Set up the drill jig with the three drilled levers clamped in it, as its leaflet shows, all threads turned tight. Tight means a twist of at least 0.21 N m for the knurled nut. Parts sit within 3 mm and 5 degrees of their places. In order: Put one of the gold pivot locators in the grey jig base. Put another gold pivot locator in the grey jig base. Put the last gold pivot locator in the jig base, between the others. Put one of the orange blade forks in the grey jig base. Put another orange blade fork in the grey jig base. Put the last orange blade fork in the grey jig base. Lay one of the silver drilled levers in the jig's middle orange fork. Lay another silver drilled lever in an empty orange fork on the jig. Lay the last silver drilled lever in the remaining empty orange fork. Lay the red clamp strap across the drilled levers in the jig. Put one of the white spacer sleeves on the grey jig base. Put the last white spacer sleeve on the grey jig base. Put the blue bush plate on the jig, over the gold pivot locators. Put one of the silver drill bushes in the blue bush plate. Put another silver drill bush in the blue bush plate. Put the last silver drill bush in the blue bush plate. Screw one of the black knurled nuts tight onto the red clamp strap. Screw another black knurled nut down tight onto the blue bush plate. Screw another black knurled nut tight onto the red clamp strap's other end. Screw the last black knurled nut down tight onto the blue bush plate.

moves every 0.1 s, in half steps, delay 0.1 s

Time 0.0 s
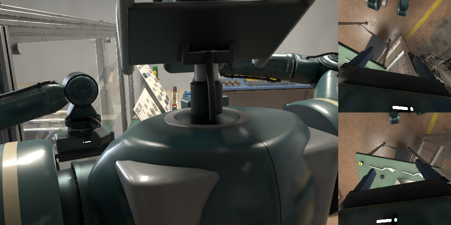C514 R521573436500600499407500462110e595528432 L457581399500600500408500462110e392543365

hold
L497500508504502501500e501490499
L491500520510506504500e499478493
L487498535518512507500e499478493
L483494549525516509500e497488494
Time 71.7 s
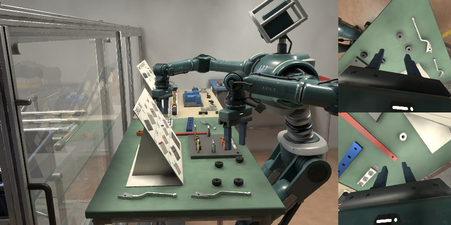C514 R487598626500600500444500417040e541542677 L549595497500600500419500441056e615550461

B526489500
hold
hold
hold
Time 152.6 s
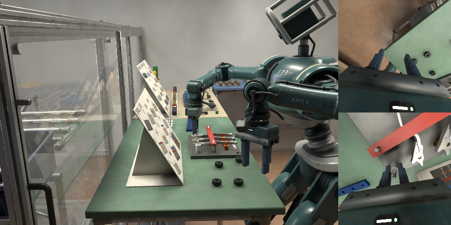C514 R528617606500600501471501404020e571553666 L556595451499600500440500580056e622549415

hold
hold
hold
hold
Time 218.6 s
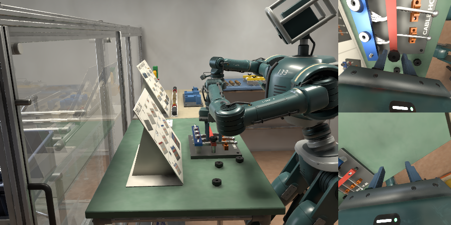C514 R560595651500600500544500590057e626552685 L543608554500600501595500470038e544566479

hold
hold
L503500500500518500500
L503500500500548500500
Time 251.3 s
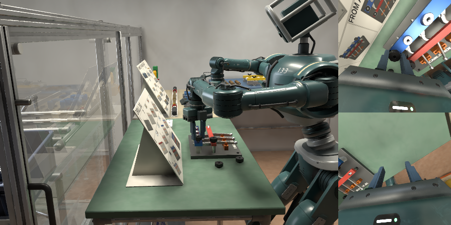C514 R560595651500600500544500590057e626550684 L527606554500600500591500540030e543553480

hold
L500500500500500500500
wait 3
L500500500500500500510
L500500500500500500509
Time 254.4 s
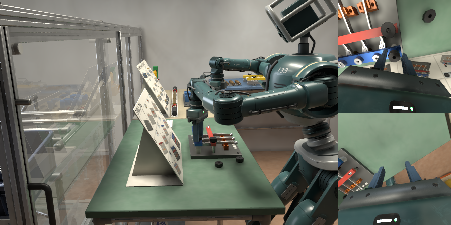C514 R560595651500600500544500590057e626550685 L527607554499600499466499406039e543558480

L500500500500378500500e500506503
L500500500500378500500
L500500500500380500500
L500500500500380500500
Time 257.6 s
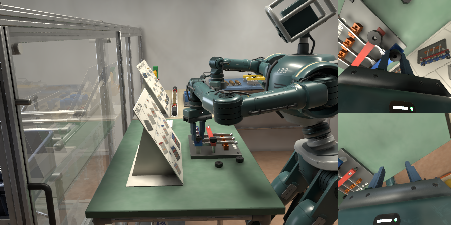C514 R560595651501600500544500590057e626550685 L527607554499600500408500461028e543558480

L503500492499622496500
L502500493499622496500
L502500493499622496500
L502500493499622499500e500492497
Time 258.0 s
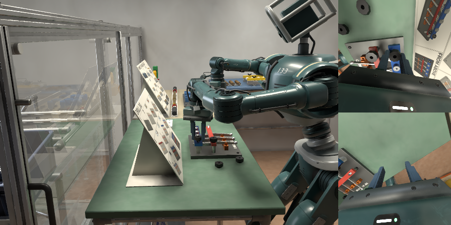C514 R560595651500600500544500590057e626550684 L527607554500600501411499546028e543557480

L499500493499622499500
L499500493499624499500
L499500493499624499500
L499500496499622499500
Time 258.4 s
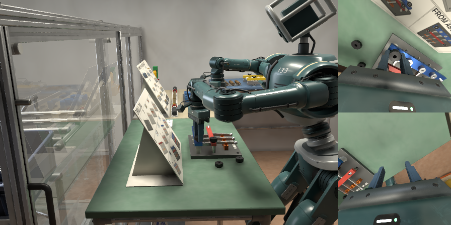C514 R560595651500600500544500590057e626550684 L527607554500600501479499598028e543556479

L499500496499622499500e500490497
L499500496499622499500
L497500497500620500500
L499500499500604500500
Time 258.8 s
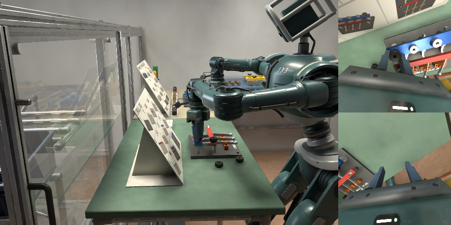C514 R560595651500600500544500590057e626550684 L527607554500600501562499579028e543555479

L499500499500582500500
L499500499500548500500
L500500500500520500500
hold
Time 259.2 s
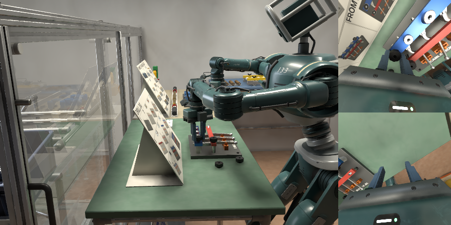C514 R560595651501600500544500590057e626550684 L527607554501600501592499540028e543555479

hold
L500500500500500500510
hold
hold
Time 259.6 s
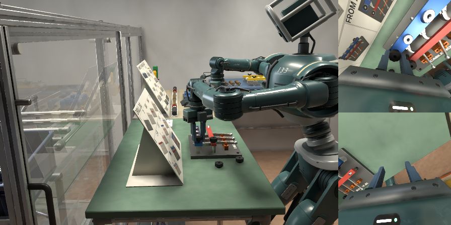C514 R560595651501600500544500590057e626550684 L527607554500600500592499539033e543555479

hold
L500500500500496500500
L500500500499474499500
L500500500499446499500e500496497
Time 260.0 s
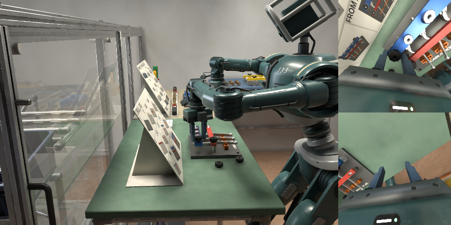C514 R560595651500600500544500590057e626550684 L527607554501600500591499542038e543555479

L500500500500414500500
L500498500499392501500
L500498500500382500500
L500500500500380500500e500500500
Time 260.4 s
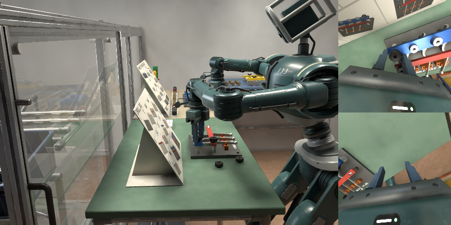C514 R560595651500600500544500590057e626551685 L527607554501600501537499593038e543555479

L500502500499378499500
L500500500497378500500
L500500500499378501500
L500500500500378500500
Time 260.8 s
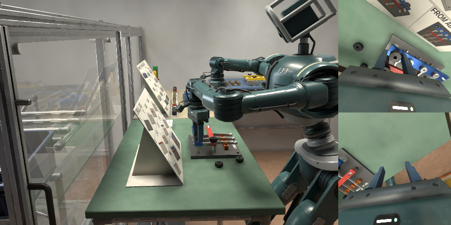C514 R560595651500600500544500590057e626550685 L527607554501600500462500593038e543556479

L500500500500378500500e500500500
L500500500500380500500
L500500500500380500500
L500502500499378499500
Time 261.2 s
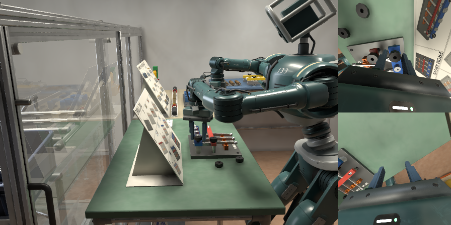C514 R560595651500600500544500590057e626550685 L527607554500600501405500530038e543556479

L500500500499378499500
L500500500497378500500e500502503
L500500500499378501500
L500500500500378500500
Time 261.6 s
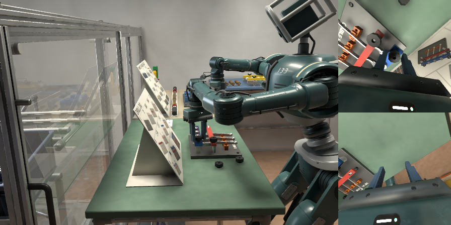C514 R560595651500600500544500590057e626550685 L527607554500600500416500446038e543558480

L500500500500380500500
L500500500500380500500e500502500
L500500500500378500500
L501500499500378500500
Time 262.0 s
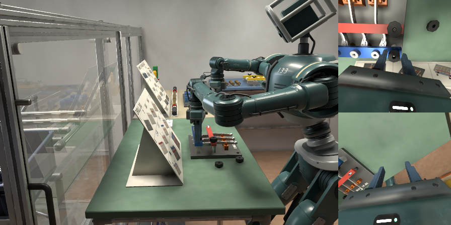C514 R560595651501600500544500590057e626550684 L527607554500600501488501401038e543560480

L500500500499378499500
L500500500499378499500
L500500500499378501500e501506499
L500500500499380501500
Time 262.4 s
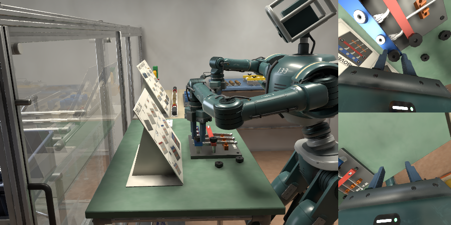C514 R560595651501600500544500590057e626550685 L527607554501600500569499428038e544562480

L500500500500398500500
L500502500500420500500
L500500500500452500500
L500500500500480500500
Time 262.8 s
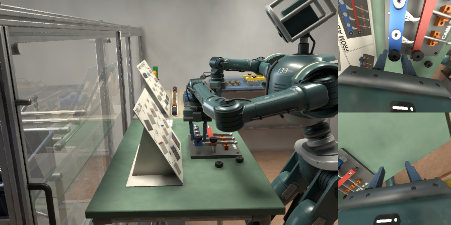C514 R560595651501600500544500590057e626550685 L527607554501600500599499487038e544564480

L500500500
hold
L500500500500502500461
hold
L500500500500500500500
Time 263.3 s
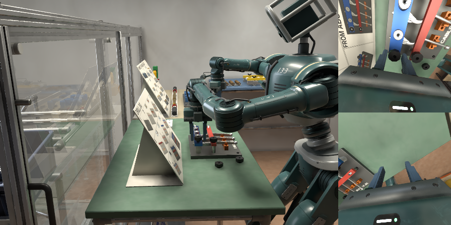C514 R560595651501600500544500590057e626550685 L527607554501600500600499491033e544564481

hold
L503500500500502500500
L503500500500524500500
L503500500500556500500
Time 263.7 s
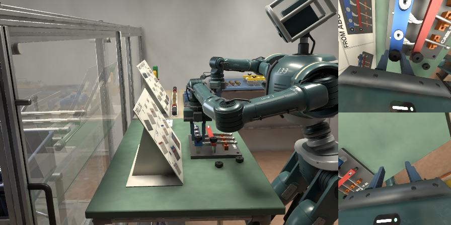C514 R560595651501600500544500590057e626550685 L527607554500600500600500491030e544564481

L503500500500588500500e499488496
L503500500500608500500
L503500500501620499500
L504500499501624499500
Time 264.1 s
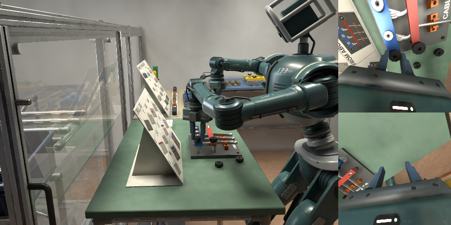C514 R560595651501600500544500590057e626550685 L526607554500600500580500440030e544562480

L504500499501624499500e499486496
L504500499501622499500
L506500497501624499500
L506500497501624499500
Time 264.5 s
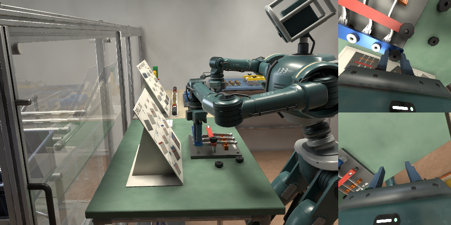C514 R560595651501600500544500590057e626550685 L526607554500600500505500400030e543560480

L504500496501624499500
L506500494500624497500e500492494
L506500494500624497500e500488492
L504500493500622497500e500492494
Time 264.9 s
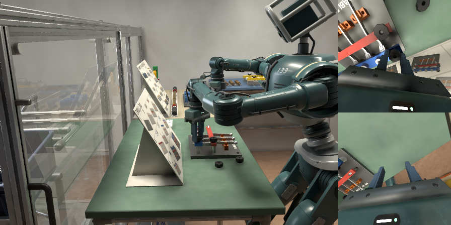C514 R560595651501600500544500590057e626550685 L526607554500600500426500433030e543559480

L504500493500622497500e500492494
L503500492500622497500
L502500493500624497500
L502500493499624499500
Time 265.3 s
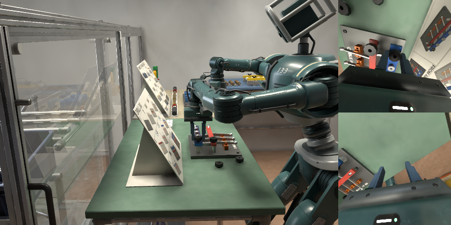C514 R560595651501600500544500590057e626550684 L527607555500600501403500525030e543557480

L502500493499622499500
L499500493499622499500
L499500493499622499500e499488501
L499500493499622499500
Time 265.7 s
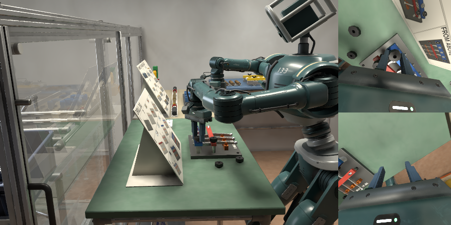C514 R560595651501600500544500590057e626550684 L527607554500600501448499585030e543557480

L499500496500622500500
L499500496500624500500
L499500496500624500500
L497500497500622500500e500490497
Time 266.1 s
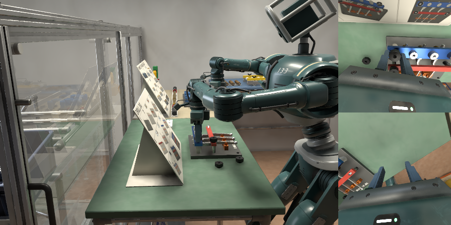C514 R560595651500600500544500590057e626550684 L527607554501600501532499595030e543556479

L499500499500604500500
L499500499500582500500
L499500499500550500500
hold
